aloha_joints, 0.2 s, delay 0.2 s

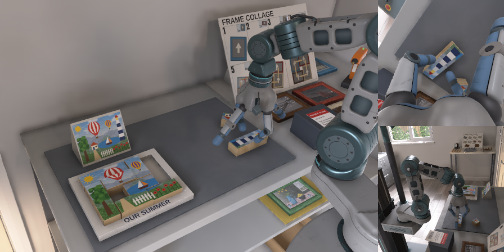R joints 16 -30 -11 132 0 60 14, 461 18 59, -1 0 -100, 100 1 -1, 42, tips 0 -30 158, 124 0 138, 0 31 158, -124 0 138. Torso joints 511. Camera -99 644 655, 66 -48 -58, -56 -83 5
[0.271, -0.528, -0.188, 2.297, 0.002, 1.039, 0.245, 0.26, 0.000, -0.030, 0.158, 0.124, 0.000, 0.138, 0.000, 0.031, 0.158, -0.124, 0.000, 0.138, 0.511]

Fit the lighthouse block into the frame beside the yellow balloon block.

[0.270, -0.526, -0.161, 2.323, 0.002, 0.986, 0.245, 0.06, 0.000, -0.018, 0.157, 0.124, 0.000, 0.138, 0.000, 0.019, 0.157, -0.123, 0.000, 0.139, 0.511]
